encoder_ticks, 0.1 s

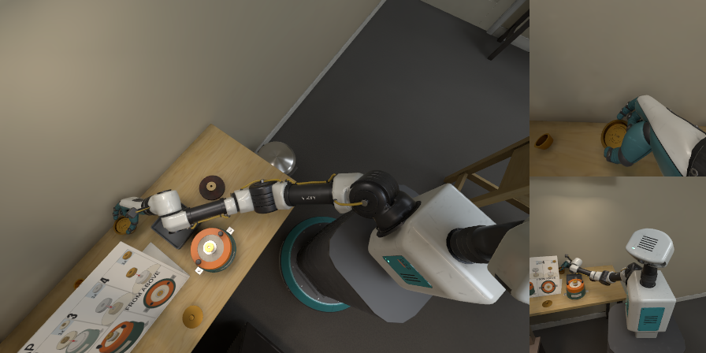R joints 36 38 55 9 -36 90, 625 -644 920, 77 11 -62, 15 -99 0, 38, tips 14 11 124, 14 82 126, 6 45 64, -10 43 56, -22 42 52. Torso joints 326. Base. Camera 351 -229 1792, -24 -26 -94, -77 63 2
2460,2480,2671,2151,1634,3068,38,14,11,124,14,82,126,6,45,64,-10,43,56,-22,42,52,326,0,0,2048

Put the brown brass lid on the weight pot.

2458,2486,2692,2157,1614,3068,39,14,10,124,15,83,126,6,45,70,-10,41,60,-21,40,58,326,0,0,2048
